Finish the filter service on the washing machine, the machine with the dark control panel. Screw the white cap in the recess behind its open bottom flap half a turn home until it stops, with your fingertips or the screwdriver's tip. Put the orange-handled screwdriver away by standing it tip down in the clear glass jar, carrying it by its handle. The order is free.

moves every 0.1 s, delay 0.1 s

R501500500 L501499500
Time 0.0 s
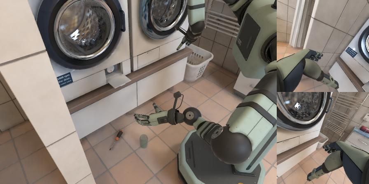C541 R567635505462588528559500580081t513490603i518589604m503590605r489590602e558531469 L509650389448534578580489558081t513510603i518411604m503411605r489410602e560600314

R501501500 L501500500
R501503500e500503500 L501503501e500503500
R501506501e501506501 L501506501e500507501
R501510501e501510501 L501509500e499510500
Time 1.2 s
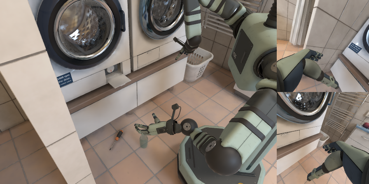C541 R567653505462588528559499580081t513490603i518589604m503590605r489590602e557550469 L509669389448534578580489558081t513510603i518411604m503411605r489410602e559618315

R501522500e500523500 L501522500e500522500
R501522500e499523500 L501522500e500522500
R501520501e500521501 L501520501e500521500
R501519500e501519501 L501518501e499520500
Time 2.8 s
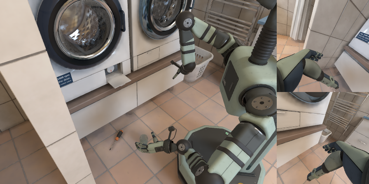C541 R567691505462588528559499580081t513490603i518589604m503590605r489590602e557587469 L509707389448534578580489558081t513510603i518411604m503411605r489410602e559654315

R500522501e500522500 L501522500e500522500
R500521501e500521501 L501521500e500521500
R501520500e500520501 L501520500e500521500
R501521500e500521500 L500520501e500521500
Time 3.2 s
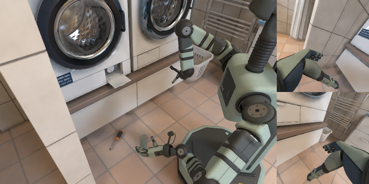C541 R567699505462588528559499580081t513490603i518589604m503590605r489590602e557596469 L509715389448534578580489558081t513510603i518411604m503411605r489410602e560663315

R501522500e500522500 L500521500e500522500
R501522500e500523500 L501522500e500522500
R501521500e500522500 L501521500e499521500
R500521500e500521500 L501520501e499521500
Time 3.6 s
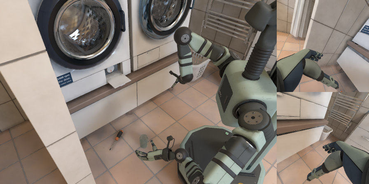C541 R567709505462588528559499580081t513490603i518589604m503590605r489590602e557605469 L509725389448534578580489558081t513510603i518411604m503411605r489410602e559673315

R500522500e500522500 L500521500e500522500
R501522500e500523501 L501522500e500522500
R501522500e500522501 L501521500e500522500
R501522501e500522500 L501521501e500522500
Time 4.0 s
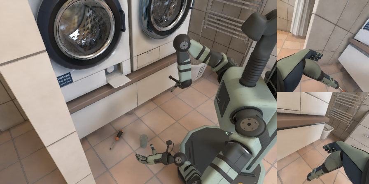C541 R567717505462588528559499580081t513490603i518589604m503590605r489590602e557614469 L509733389448534578580489558081t513510603i518411604m503411605r489410602e559682315

R500521501e500521500 L500521500e500522500
R500521500e500521500 L500521500e500521500
R501521500e500521501 L501520500e499521500
R501519500e501520501 L501519500e500521500
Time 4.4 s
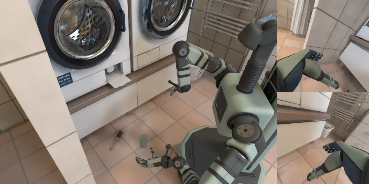C541 R567728505462588528559499580081t513490603i518589604m503590605r489590602e557623469 L509743389448534578580489558081t513510603i518411604m503411605r489410602e559691315

R501516500e503516501 L501516500e500519499
R501513500e503513501 L500513500e500516498
R500510500e502510500 L500509500e500511499
R500506500e500506500 L501505501e500506500
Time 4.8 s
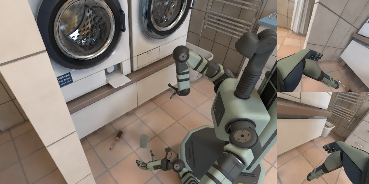C541 R567732505462588528559499580081t513490603i518589604m503590605r489590602e558629469 L509748388448534578580489559081t513510603i518411604m503411605r489410602e560698314

L501502501
hold
hold
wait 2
Ri498500500m500490501r500495501
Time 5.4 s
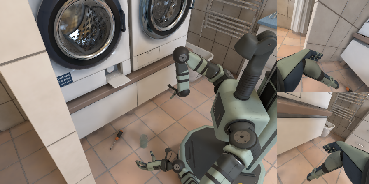C541 R567733505462588528559499580081t513490603i518589604m503590605r489590602e558629469 L509749389448534578580489558081t513510603i518411604m503411605r489410602e559698314

Ri497500500m500463490r500472498
Ri496500500m501451469r501448478
Ri497500500m502463462r502454460
Rm501483471r501475458
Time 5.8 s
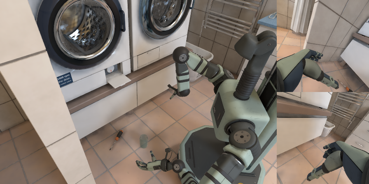C541 R567733505462588528559499580062t513490603i514589604m505539573r491536573e558629469 L509749389448534578580489558081t513510603i518411604m503411605r489410602e559698314

Rr501494474
Rm500498494r501499490
Rm500500496r500500497
R498499501500498499500t500503501i500497501
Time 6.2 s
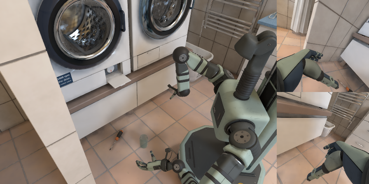C541 R567733505462588528559499581061t513489603i513589604m505537563r492534556e558629469 L509749389448534578580489558081t513510603i518411604m503411605r489410602e559698314

R491495501502495495500t500505501i499496501r500500499
R485491502503492492500t500504501
R480489502504489489500t500501500i500496501
R478488503504487487500t500501500i500498500
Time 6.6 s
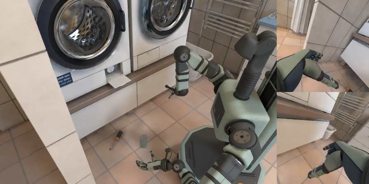C541 R560730506470591528547488587054t513494604i513584605m505537563r492534556e560627468 L509749389448534578580489558081t513510603i518411604m503411605r489410602e559698314

R476488503504486487500
R476487503504486487500
R476487503504487487500
R477487503505487487500
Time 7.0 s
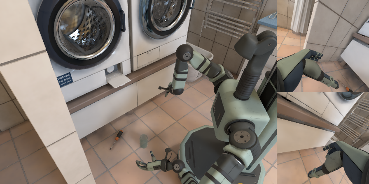C541 R550725507483594529526476593053t513495604i513583605m505537563r492534555e562623465 L509749389448534578580489558081t513510603i518411604m503411605r489410602e559698314

R477487503505486487500
R476487502504486487500
R476488502504486487500
R477488502505486487500
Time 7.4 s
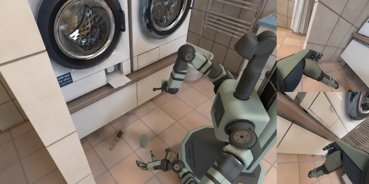C541 R540720508495594533501467594053t513495604i513583605m505537563r492534555e563622461 L509749389448534578580489558081t513510603i518411604m503411605r489410602e559698314

R477488502505486488500
R478488501506485489500
R479489501506485489500
R479489500506485489500
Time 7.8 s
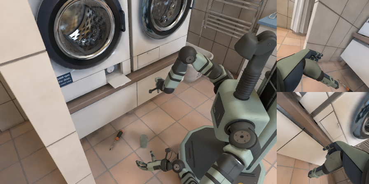C541 R532715509502592540479462590053t513495604i513583605m505537563r492534555e563622456 L509749389448534578580489558081t513510603i518411604m503411605r489410602e559698314

R480490500507485490500
R480490499507484491500e499502498
R481490499507484491500e498501507
R482490499507484491500e499500506
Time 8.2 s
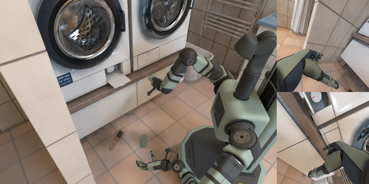C541 R523711508505586551451458576053t513495604i513583605m505537563r492534555e563623455 L509749389448534578580489558081t513510603i518411604m503411605r489410602e560698314

R483491499507484491500e499501506
R482491499507484492500e500500508 L501500500
R482490499507485492500e500499505
R482490499507484492500
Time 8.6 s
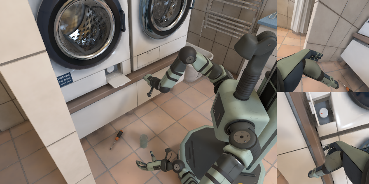C541 R516707508504581559432459561053t513495604i513583605m505537563r492534555e563622458 L509749389448534578580489558081t513510603i518411604m503411605r489410602e560698314

R483490499508484492500
R483491499508484492500
R482490499507484491500
R483490499507484491500
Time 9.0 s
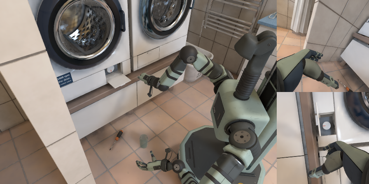C541 R508703508498573568415463538053t513495604i513583605m505537563r492534555e565620457 L509749389448534578580489558081t513510603i518411604m503411605r489410602e560698314

R483490499508485492500
R483491499508485492500
R484491498508485491500
R485491498509485491500
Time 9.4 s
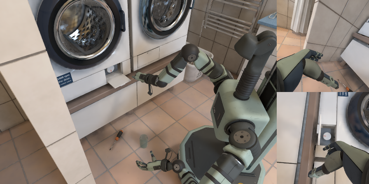C541 R500699507491565576404473511053t513495604i513583605m505537563r492534555e566618458 L509749389448534578580489558081t513510603i518411604m503411605r489410602e560698314

R485492497510485492500
R486492497510485492500
R486492497510485492500
R487492497511486492500
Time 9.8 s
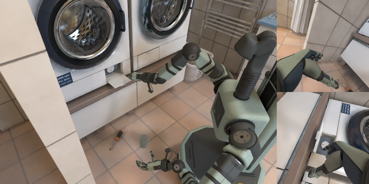C541 R494696506482556581402483490053t513495604i513583605m505537563r492534555e567617458 L509749389448534578580489558081t513510603i518411604m503411605r489410602e560698314

R487493497511486492500
R487493497511486492500
R487493497511486492500
R487493497511486492500
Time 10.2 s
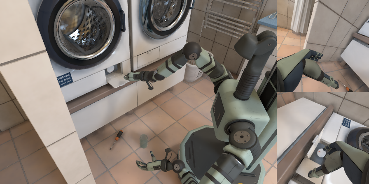C541 R487693505471545584405498469053t513495604i513583605m505537563r492534555e568616457 L509749389448534578580489558081t513510603i518411604m503411605r489410602e560698314

R487493497511486492500
R488492497511486493500
R487492497511486493500
R487492497511486492500
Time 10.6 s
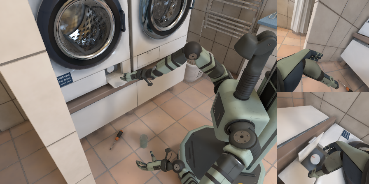C541 R481690503458536584414514451053t513495604i513583605m505537563r492534555e569616458 L509749389448534578580489558081t513510603i518411604m503411605r489410602e560698314

R487493498511486492500
R488493498511486492500
R488494499510487493500
R488494499509488494500
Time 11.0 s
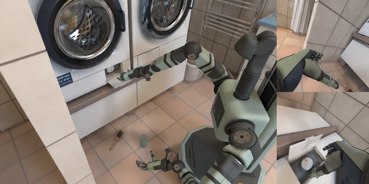C541 R475687502446528579428532439053t513495604i513583605m505537563r492534555e568616459 L509749389448534578580489558081t513510603i518411604m503411605r489410602e560698314

R488495501508489494500
R487496504507491496500
R485499509505495500500
R485502512502498503500
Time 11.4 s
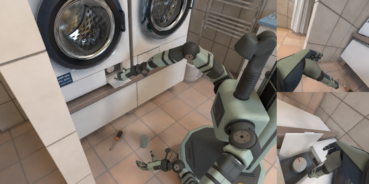C541 R469686504438523574437542434053t513495604i513583605m505537563r492534555e565619462 L509749389448534578580489558081t513510603i518411604m503411605r489410602e560698314

R488504513500501505500
R493503511499502505500
R497501505
hold
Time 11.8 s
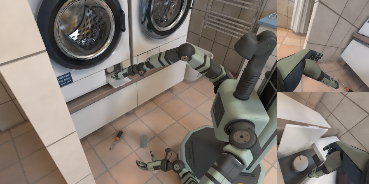C541 R465687508437520575434538435053t513495604i513583605m505537563r492534555e563623465 L509749389448534578580489558081t513510603i518411604m503411605r489410602e560698314

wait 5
R501499500
hold
hold
R496503510498501504500
R490508521496503508500e490516521
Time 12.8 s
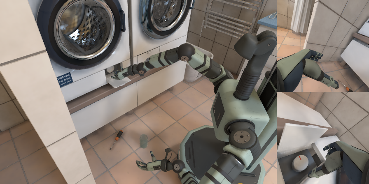C541 R464687509437520575433536435053t513495604i513583605m505537563r492534555e562623466 L509749389448534578580489558081t513510603i518411604m503411605r489410602e560698314

R487513528496504510500e488523526
R486512528496504510500
R486510525496504509500
R486507523496503508500
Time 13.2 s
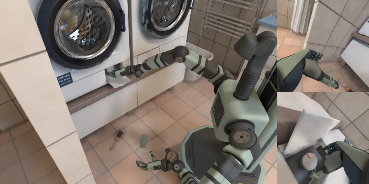C541 R458692520440516578425523438053t513495604i513583605m505537563r492534555e557633476 L509749389448534578580489558081t513510603i518411604m503411605r489410602e560698314

R488504519497501506500
R490502516498501504500
R492501512498500503500
R494501509499500502500
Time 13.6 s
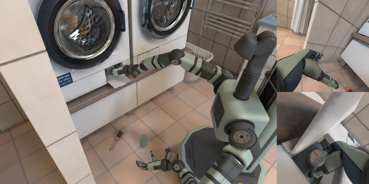C541 R453694527440515578423515438053t513495604i513583605m505537563r492534555e555641481 L509749389448534578580489558081t513510603i518411604m503411605r489410602e560698314

hold
R500499501
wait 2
Rt500502500i500497500
Rt500506500i500493500
Rt500509500i500491500
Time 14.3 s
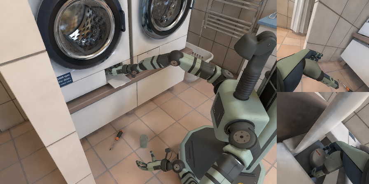C541 R452694528440515578423515438049t513497604i513579605m505537563r492534555e555642482 L509749389448534578580489558081t513510603i518411604m503411605r489410602e560699314

Rt500510500
Rt500506500i500494500
Rt500505500i500499500
Rt500504500
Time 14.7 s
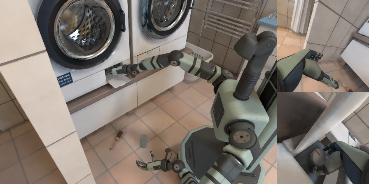C541 R452694528440515578423515438037t513506604i513575605m505537563r492534555e555642482 L509749389448534578580489558081t513510603i518411604m503411605r489410602e560699314

hold
Rt500502500i500494500
Rt500509500i501486500m501500497r500500498
Rt501516499i502479499
Rt501518498i502479498r500500497
Rt501519498i501479498m500500497
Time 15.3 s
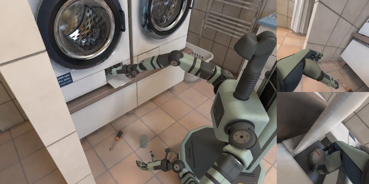C541 R452694528440515578423514438034t513508605i513573605m506537560r492534553e555642482 L509749389448534578580489558081t513510603i518411604m503411605r489410602e560699314

Ri501479498r500500498
Rm500500497r500500498
Rm500500497r500500498
hold
Rm500500498r500500498
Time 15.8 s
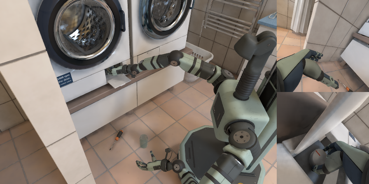C541 R452694528440515578423515438034t513508605i512573605m506537556r492534550e555642482 L509749389448534578580489558081t513510603i518411604m503411605r489410602e560699314

R500499500503499497500m500500498r500501498
R500499500507499493500
R500499500510498490500
R500499500512497488500m500501499r500501499
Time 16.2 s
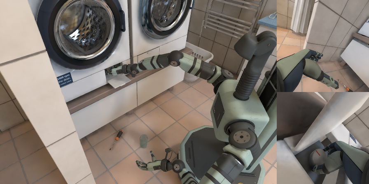C541 R452694528440513579426526439034t514508605i512573605m506537554r492535548e554642480 L509749389448534578580489558081t513510603i518411604m503411605r489410602e560699314

R501499500514496487500
R501500499514496487500
R500500499514496488500
R500500499514496488500
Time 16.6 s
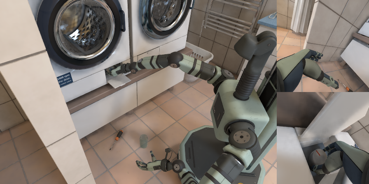C541 R452694528438509578436551443035t514508605i512572605m506538553r492536548e553642476 L509749389448534578580489558081t513510603i518411604m503411605r489410602e560698314

R500500499514496488500
R501500499514496488500
R501500499514496488500
R501500499514496487500
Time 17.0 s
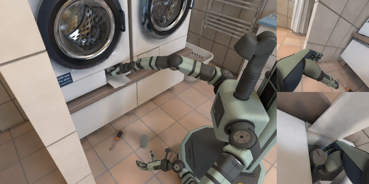C541 R452694529435503576449572454035t514507605i512572605m506538553r492536548e552644472 L509749389448534578580489558081t513510603i518411604m503411605r489410602e560698314

R500500499513495487500
R500500499513495487500
R501500499513496486500
R501500499512496486500t498520498i501481498r500501499
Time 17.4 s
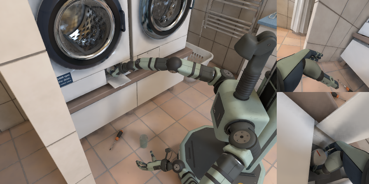C541 R452694529432501573464587466035t514507605i513571605m506538553r492536548e551647470 L509749389448534578580489558081t513510603i518411604m503411605r489410602e560698314

R501500499512495486500
R501500499512495486500
R500500498512495486500
R500500498512495486500
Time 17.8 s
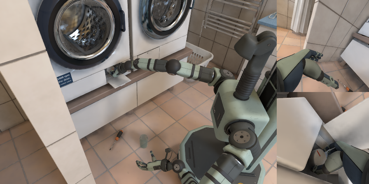C541 R452694529428502569487598483036t514507605i513571606m506538553r492537547e550650469 L509749389448534578580489558081t513510603i518411604m503411605r489410602e560698314

R500500498511495485500
R500501498511496485500
R501501498510496486500
R501501498508496487500
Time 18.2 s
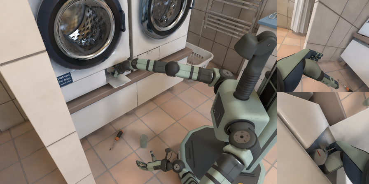C541 R452694529425506566508600500036t514506605i513571606m506538553r492537547e549654471 L509749389448534578580489558081t513510603i518411604m503411605r489410602e560698314

R501501498507496489500
R501501498506497491500
R501501498504497492500
R501501498503498494500
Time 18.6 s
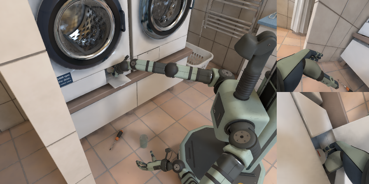C541 R452694529423509564520598509036t514506605i513571606m506538553r492537547e549658475 L509749389448534578580489558081t513510603i518411604m503411605r489410602e560698314

hold
hold
hold
R501499500500500500500
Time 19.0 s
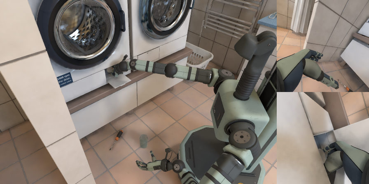C541 R452694529423511563523596512036t514506605i513571606m506538553r492537547e549659476 L509749389448534578580489558081t513510603i518411604m503411605r489410602e560698314

hold
hold
R502500499
Rt499513499i501489499
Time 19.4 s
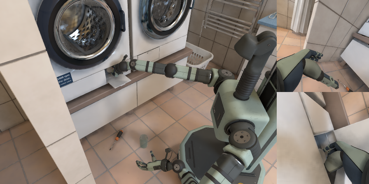C541 R452693529423510563524596513036t514506605i513571606m506538553r492537547e549660476 L509749389448534578580489558081t513510603i518411604m503411605r489410602e560699314

Rt500502500i500498500
Rt500499500i500501500
hold
Rt499500500i500501500
Rt499500500i500501500
Rt500496500i500504500
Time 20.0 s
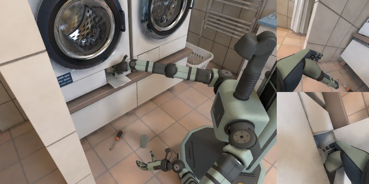C541 R452694529423511563524596512041t514503605i513574606m506538553r492537547e549659476 L509749389448534578580489558081t513510603i518411604m503411605r489410602e560698314

R502499500t499492500i500508500m500499504r500498503
Rt499492500i500508500m500499506r500499504
Rt499496500m500499506r500499504
Ri500502500m500500505r500499505
Rr500499504
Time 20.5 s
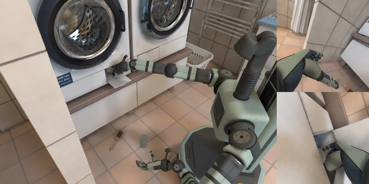C541 R452694529423511563524596512051t513496605i513582606m506537559r492535551e549659476 L509749389448534578580489558081t513510603i518411604m503411605r489410602e560699314

R502500500499500502500m500500502r500499504
R501501499495501505500
R501500498492502509500m500500501
R501500498491503512500
